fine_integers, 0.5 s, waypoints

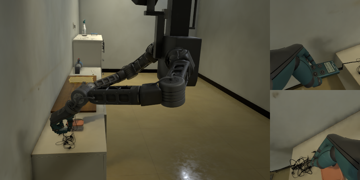R 596 -122 122, -4 93 -36, 89 -14 -44, 0, tips 15 41 125, 17 50 125, 6 45 63, -10 43 56. L 604 368 227, -5 -35 -94, -100 -2 6, 25, tips 14 -20 124, 14 -75 125, 6 -45 63, -10 -43 55. Base. Camera 452 1412 715, -15 -95 -28, -99 15 4
59637,-12208,12226,-16994,-10646,-6805,0,1458,4083,12511,1688,4960,12510,639,4476,6272,-1000,4277,5561,60435,36827,22744,20330,-19732,2970,2460,1449,-2031,12436,1394,-7501,12530,628,-4483,6304,-992,-4294,5523,0,0,0

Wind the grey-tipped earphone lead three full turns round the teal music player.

59632,-12324,12124,-16993,-10650,-6810,59,1786,6669,11438,2192,2583,11308,641,4455,6281,-998,4280,5553,60471,36770,22736,20331,-19731,2966,967,1706,-4732,11729,1801,-4805,11830,629,-4491,6305,-987,-4209,5585,0,11,0
